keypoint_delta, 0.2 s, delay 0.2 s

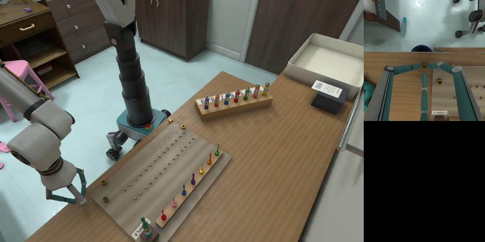R -336 687 289, 0 100 0, 93 0 36, 24, tips 0 -19 200, 16 9 199, -16 9 199. Base. Camera 724, -1 74 67, 100 1 0

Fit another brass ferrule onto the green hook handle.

R501522500495500498504500501i500500500m500500500 B500500500
